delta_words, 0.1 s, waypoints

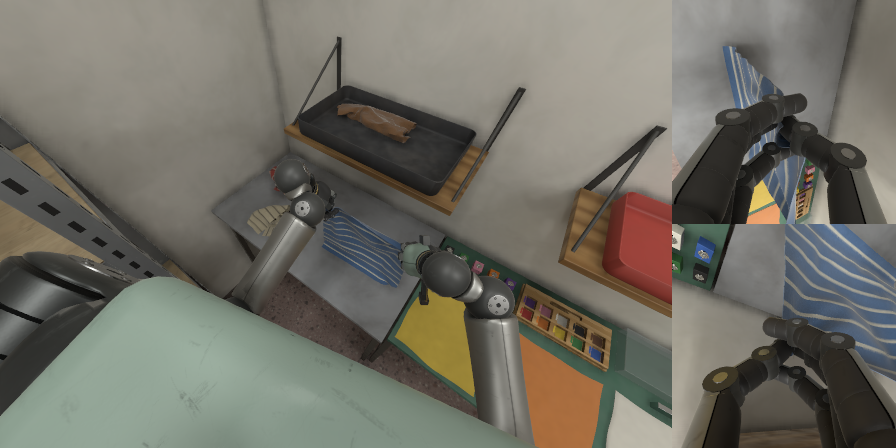R 205 576 314, 7 79 61, -100 9 1, 0, tips 0 -2 143, 23 -7 142, 0 9 149, -23 -9 142. L -23 577 466, 30 89 34, 58 -46 67, 0, tips 0 4 143, 23 9 142, 0 -12 150, -23 9 142. Base. Head 23 54. Camera 829, 0 81 58, 100 0 0

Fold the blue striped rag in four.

R left 10 up 7 near 15 cw 1 tipleft 1 open 1t500515491i500499499m500482491r500499499 L left 10 up 8 near 11 tipaway 3 cw 5 tipleft 3 open 1t500485491i500500500m500519492r500500499 B500500500 E499500
